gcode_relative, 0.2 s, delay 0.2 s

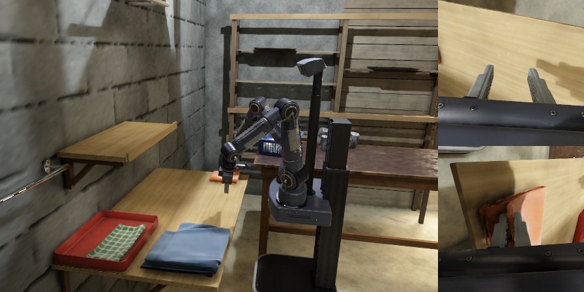R 390 -222 48, -2 73 -68, -2 68 73, 8. L 379 275 131, 10 -42 -90, -2 91 -42, 50. Base. Camera 172 1816 770, 15 -95 -27, -99 -17 2

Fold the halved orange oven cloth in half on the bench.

T1 G91 G1 X-0.3 Y-0.5 Z-1.3 A0.3 B-0.1 C0.0 S7.5
